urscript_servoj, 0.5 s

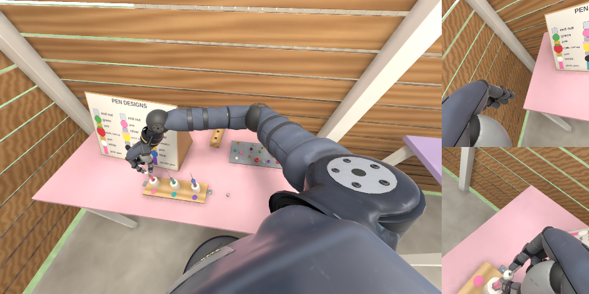R joints 67 26 -77 95 77 -57 8, 500 39 133, -18 9 -98, 50 87 -1, 4, tips 15 32 125, 16 58 125, 6 44 68, -10 41 61, -22 40 55. L joints 102 76 -60 116 87 -98 38, 445 354 442, 0 0 -100, -100 0 0, 96, tips 15 12 123, 21 -106 124, 4 -106 125, -13 -107 122, -28 -104 102. Torso joints 721. Base. Head -34 52. Camera 113 -42 625, 51 -35 -79, -56 -83 0
servoj([1.1703, 0.4522, -1.3415, 1.6595, 1.3360, -0.9950, 0.1397]) # right
rq_move(244) # right
set_thumb([0.015, 0.032, 0.125]) # right
set_index([0.016, 0.058, 0.125]) # right
set_middle([0.006, 0.044, 0.068]) # right
set_ring([-0.010, 0.041, 0.061]) # right
set_little([-0.022, 0.040, 0.055]) # right
servoj([1.7857, 1.3305, -1.0490, 2.0198, 1.5257, -1.7059, 0.6612]) # left
rq_move(0) # left
set_thumb([0.015, 0.012, 0.123]) # left
set_index([0.021, -0.106, 0.124]) # left
set_middle([0.004, -0.106, 0.125]) # left
set_ring([-0.013, -0.107, 0.122]) # left
set_little([-0.028, -0.104, 0.102]) # left
set_torso([0.721])
set_base([0.000, 0.000, 0.0000])
set_head([-0.5952, 0.9042])

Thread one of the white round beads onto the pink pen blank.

servoj([1.1361, 0.4474, -1.3533, 1.6368, 1.3130, -0.9642, 0.1184]) # right
rq_move(255) # right
set_thumb([0.016, 0.037, 0.124]) # right
set_index([0.016, 0.054, 0.124]) # right
set_little([-0.021, 0.040, 0.055]) # right
set_base([0.000, 0.000, 0.0004])
